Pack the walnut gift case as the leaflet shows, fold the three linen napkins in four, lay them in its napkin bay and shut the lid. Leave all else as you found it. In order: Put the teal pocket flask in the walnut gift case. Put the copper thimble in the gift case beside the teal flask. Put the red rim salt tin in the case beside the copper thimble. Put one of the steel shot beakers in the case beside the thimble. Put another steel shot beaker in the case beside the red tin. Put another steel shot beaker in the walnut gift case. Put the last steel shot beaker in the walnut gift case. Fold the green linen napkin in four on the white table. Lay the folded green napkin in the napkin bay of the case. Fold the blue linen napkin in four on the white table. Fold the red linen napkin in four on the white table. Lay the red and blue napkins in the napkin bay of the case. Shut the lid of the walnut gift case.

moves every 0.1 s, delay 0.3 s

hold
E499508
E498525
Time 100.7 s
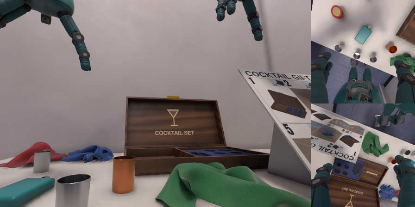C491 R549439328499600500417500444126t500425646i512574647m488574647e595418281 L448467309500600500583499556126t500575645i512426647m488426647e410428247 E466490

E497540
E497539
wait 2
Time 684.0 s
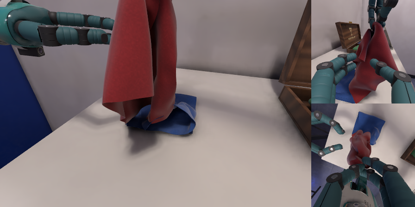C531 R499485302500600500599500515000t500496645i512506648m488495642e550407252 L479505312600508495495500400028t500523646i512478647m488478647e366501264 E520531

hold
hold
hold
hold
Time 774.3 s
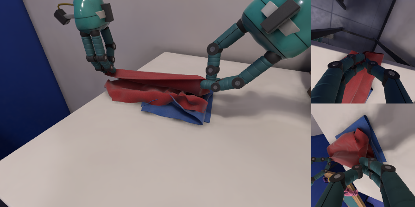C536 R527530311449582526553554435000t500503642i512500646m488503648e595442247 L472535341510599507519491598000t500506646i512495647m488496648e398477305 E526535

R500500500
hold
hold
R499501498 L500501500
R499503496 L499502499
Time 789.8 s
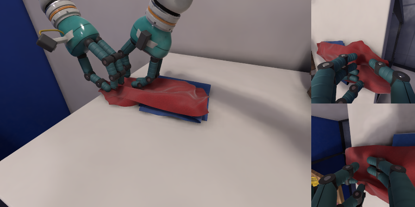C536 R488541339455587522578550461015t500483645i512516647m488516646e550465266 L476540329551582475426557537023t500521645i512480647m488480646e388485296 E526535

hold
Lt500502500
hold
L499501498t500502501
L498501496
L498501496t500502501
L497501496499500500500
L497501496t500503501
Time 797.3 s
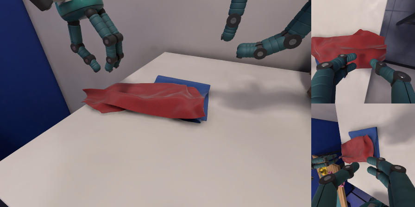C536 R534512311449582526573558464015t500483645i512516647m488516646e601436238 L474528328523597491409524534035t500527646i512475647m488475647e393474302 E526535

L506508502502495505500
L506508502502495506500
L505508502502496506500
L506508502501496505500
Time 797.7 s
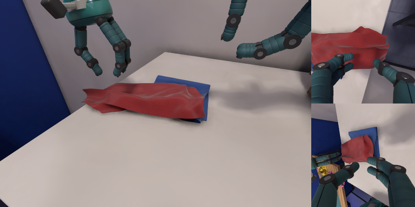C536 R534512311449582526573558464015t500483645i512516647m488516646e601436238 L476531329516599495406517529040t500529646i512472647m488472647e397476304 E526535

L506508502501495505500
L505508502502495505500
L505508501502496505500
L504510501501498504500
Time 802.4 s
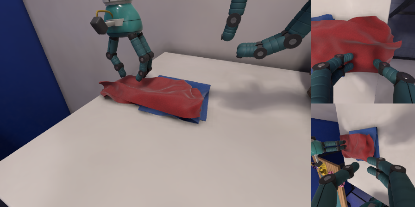C536 R534512311449582526573558464015t500483645i512516647m488516646e601436238 L486538340512599494411513544040t500530646i512472647m488472646e412482310 E526535

L497496495497500494500
L497497495497500494500e489497496
L497496495497500494500
L497496495497500494500
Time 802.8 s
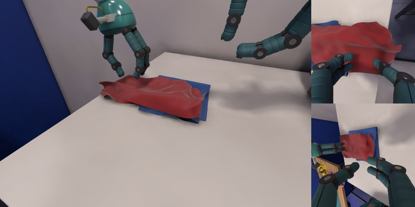C536 R534512311449582526573558464015t500483645i512516647m488516646e601436238 L485536337520597490413523543040t500530646i512472647m488472646e407482308 E526535

L497497495497500494500
L497497495497500495500
L497496495497500495500
L497496495497500494500
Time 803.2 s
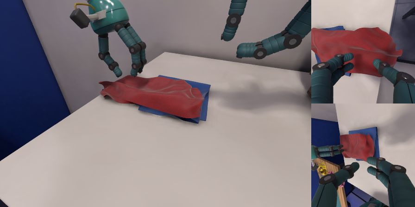C536 R534512311449582526573558464015t500483645i512516647m488516646e601436238 L484534335529595486415532542040t500530646i512472647m488472646e402481306 E526535

L497499495497500494500
L497500495497500495500
L497503495
L497506495
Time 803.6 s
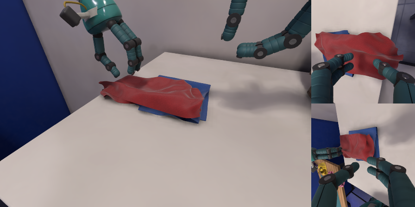C536 R534512311449582526573558464015t500483645i512516647m488516646e601436238 L483533333537591482418541541040t500530646i512472647m488472646e398482304 E526535

L497508495
L497507495
L497506495
L497505495
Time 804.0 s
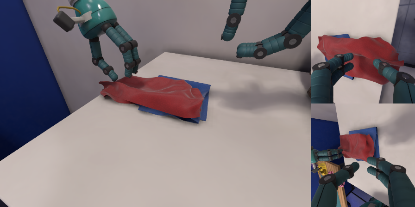C536 R534512311449582526573558464015t500483645i512516647m488516646e601436238 L482535331539590481419543540040t500530646i512472647m488472646e396482302 E526535

L497504496
L497504496
L497504495
L497504495
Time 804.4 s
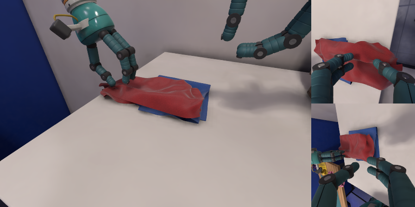C536 R534512311449582526573558464015t500483645i512516647m488516646e601436238 L480537329539590481419543540040t500530646i512472647m488472646e394483301 E526535

L497503495
L497502494
L497501494
L497501496
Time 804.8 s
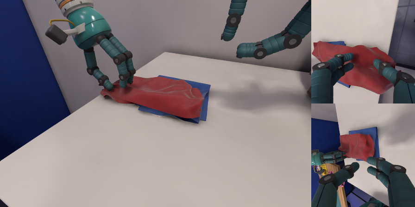C536 R534512311449582526573558464015t500483645i512516647m488516646e601436238 L479539327539590481419543540040t500530646i512472647m488472646e392483300 E526535

L498501498
hold
hold
hold
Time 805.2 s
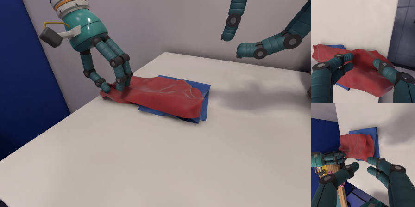C536 R534512311449582526573558464015t500483645i512516647m488516646e601436238 L478539325539590481419543540040t500530646i512472647m488472646e391483299 E526535

L500499500500499500500t500499500
L500498500500498501500t500495499i500503500m500503500
L500497500501497502500t500498500i500502500m500502500
L500497500501496502500t500495499i500504499m500504499
L499497501501495502500t500501500i500501500m500500501
L499496501501495503500t500501500i500499500m500499500
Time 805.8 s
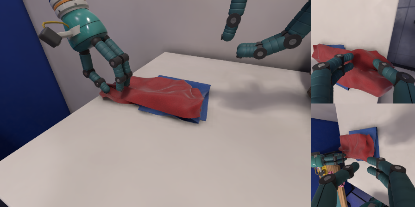C536 R534512311449582526573558464015t500483645i512516647m488516646e601436238 L478538325538591482418542538037t500527645i512473647m488474646e390482299 E526535

L500496501501495503500
L500497500501495503500i500499500
L499497500501495503500
L500496501501495503500
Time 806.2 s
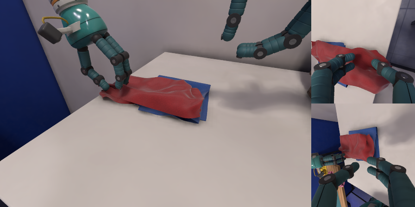C536 R534512311449582526573558464015t500483645i512516647m488516646e601436238 L478537325536592486414539533035t500527645i512475646m488474647e390480299 E526535

L500497502501494503500
L500499501500493502500
L500500501500492503500
L501500502500491503500
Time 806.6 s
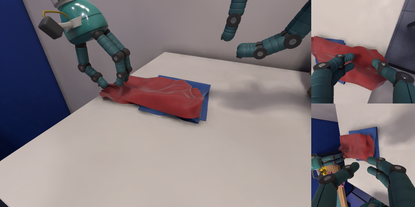C536 R534512311449582526573558464015t500483645i512516647m488516646e601436238 L478535326533594490410534527036t500527645i512474646m488474646e391479300 E526535

L501499502499491503500
L501500503499491503500
L501500503500490503500
L500500502500490503500
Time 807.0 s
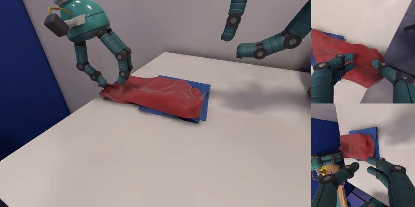C536 R534512311449582526573558464015t500483645i512516647m488516646e601436238 L478535326530595493406531515036t500527645i512474646m488474646e392479300 E526535

L500499502499491503500
L501500502499491503500
L501500503500491504500
L501500503500491504500
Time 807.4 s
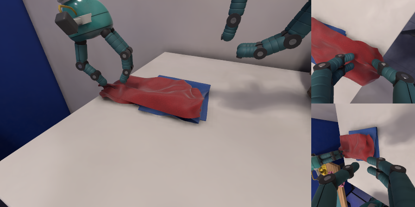C536 R534512311449582526573558464015t500483645i512516647m488516646e601436238 L478535327526596497404526501036t500527645i512474646m488474646e393479301 E526535

L501500502499490503500
L500500502499490503500
L500500502500491503500
L501500503500491503500
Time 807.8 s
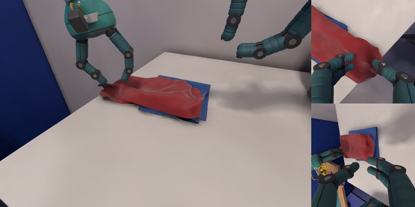C536 R534512311449582526573558464015t500483645i512516647m488516646e601436238 L478535329521598499403521487036t500527645i512474646m488474646e396479303 E526535

L501500503499491503500
L501500502499490503500
L501500502500490503500
L500500502500491504500
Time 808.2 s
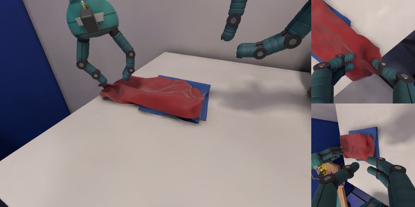C536 R534512311449582526573558464015t500483645i512516647m488516646e601436238 L478535330517598501405517473036t500527645i512474646m488474646e398479304 E526535

L500500503499491504500e507497504
L501500503499491503500
L501500502500491503500
R500501500 L501500502500490503500
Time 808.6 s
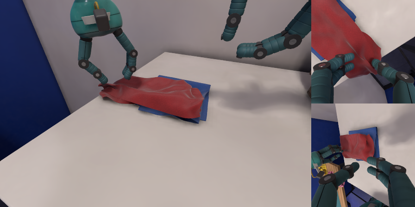C536 R534512311449582526573558464015t500483645i512516647m488516646e601436238 L478535331512599502409512460036t500527645i512474646m488474646e401479306 E526535

L501499503500490503500
L500500503499491503500
L500501503499491503500
L501502502499491503500
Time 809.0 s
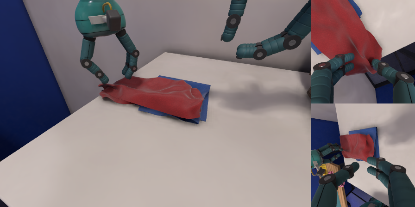C536 R534512311449582526573558464015t500483645i512516647m488516646e601436238 L478535332507600503416507447036t500527645i512474646m488474646e403479307 E526535

L501505502500493502500
L500507502500494502500
L500509501499495501500
L501510501499497501500
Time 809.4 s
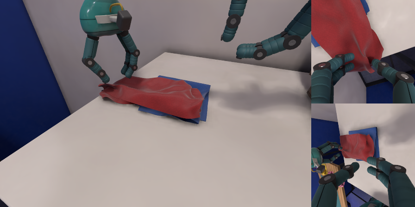C536 R534512311449582526573558464015t500483645i512516647m488516646e601436238 L479536333503600502423503436036t500527645i512474646m488474646e406480308 E526535

L500511500
L500509500500499500500
L500508500
L500507500
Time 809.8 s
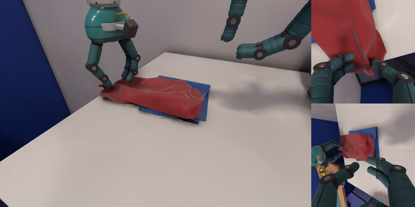C536 R534512311449582526573558464015t500483645i512516647m488516646e601436238 L479540334501600501427501431036t500527645i512474646m488474646e408482308 E526535

hold
hold
L500502500
hold
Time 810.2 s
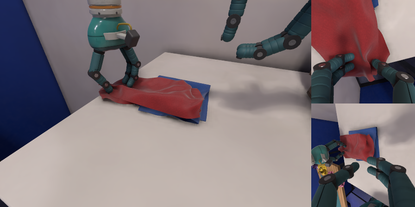C536 R534512311449582526573558464015t500483645i512516647m488516646e601436238 L479543334501600501428501431036t500527645i512474646m488474646e407483308 E526535

Lt500500501
hold
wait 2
L499502499t500506500i500495500m500495500
L498502498t500517500i500486500m500487500
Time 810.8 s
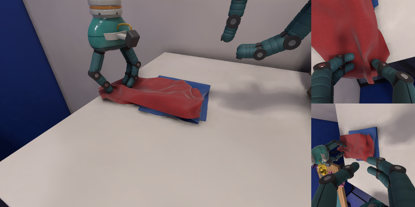C536 R534513311449582526573558464015t500483645i512516647m488516646e601436238 L479543334501600501428501431036t500527646i512474646m488474646e408484308 E526535

L498502498t500522500i500485500m500486500
L497502498t500520499
L497502498t500514499i500494500
L497502497i500496500
L497501498t500503500i500499500m500501500
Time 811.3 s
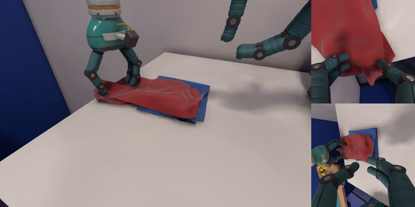C536 R534513311449582526573558464015t500483645i512516647m488516646e601436238 L478543333501600501428501431066t500545645i512461646m488461646e407483308 E526535

L497501498t500492501i500505500m500505500
L497501497t500484500i500510499m500510499
Lt500478499i500514499m500513499
L498501498t500484499i500511499
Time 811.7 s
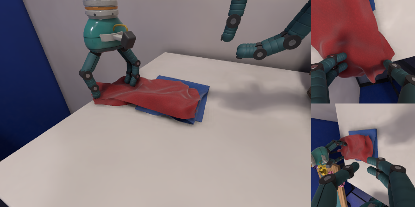C536 R534512311449582526573558464015t500483645i512516647m488516646e601436238 L477543332501600501428502431073t500550645i512459646m488460646e405483307 E526535

L498501498i500508500m500508500
Lt500496500i500506500m500506500
hold
L500501500t500499501i500502501
